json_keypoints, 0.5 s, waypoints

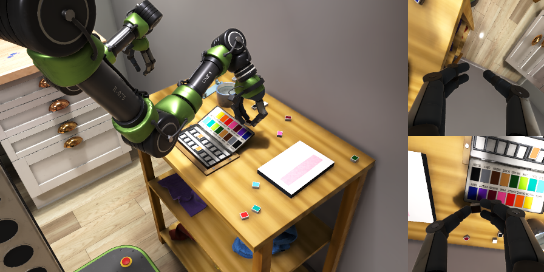R 577 -129 80, 0 0 -100, -24 97 0, 15, tips 0 -17 145, 12 15 146, -12 15 146. L 501 381 66, 0 0 -100, -35 94 1, 25, tips 0 22 145, 12 -20 146, -12 -20 146. Base. Camera -32 -770 771, 43 63 -65, 79 -61 -6
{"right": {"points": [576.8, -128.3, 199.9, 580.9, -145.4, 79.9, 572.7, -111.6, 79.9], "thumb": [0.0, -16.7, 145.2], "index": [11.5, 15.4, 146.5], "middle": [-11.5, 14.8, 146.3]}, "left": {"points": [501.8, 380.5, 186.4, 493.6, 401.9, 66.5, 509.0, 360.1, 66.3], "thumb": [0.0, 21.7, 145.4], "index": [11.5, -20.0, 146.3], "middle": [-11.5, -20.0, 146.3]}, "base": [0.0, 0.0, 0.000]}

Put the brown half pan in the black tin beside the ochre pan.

{"right": {"points": [505.9, -110.3, 187.6, 513.4, -117.3, 67.6, 497.9, -104.2, 67.6], "thumb": [0.0, -13.4, 144.3], "index": [11.5, 12.0, 145.6], "middle": [-11.5, 13.2, 145.7]}, "left": {"points": [501.6, 380.3, 186.5, 493.5, 401.8, 66.7, 508.9, 360.0, 66.4], "thumb": [0.0, 21.8, 145.0], "index": [11.5, -20.1, 146.4], "middle": [-11.5, -20.1, 146.4]}, "base": [0.1, -0.1, 0.000]}
